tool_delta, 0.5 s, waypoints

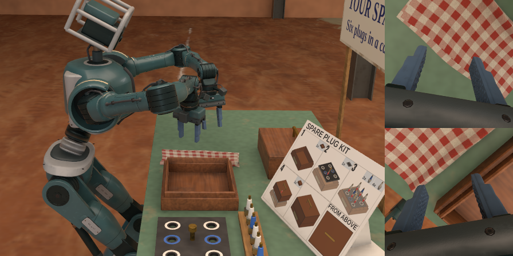R -3 716 1751, 1 99 13, 86 6 -51, 56. L 85 717 1874, 11 97 -21, -91 2 -41, 56. Base. Camera 841, 0 36 93, 100 -1 0

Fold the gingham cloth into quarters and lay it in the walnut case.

R511538489502509446500 L443515476486498553500 B500500500
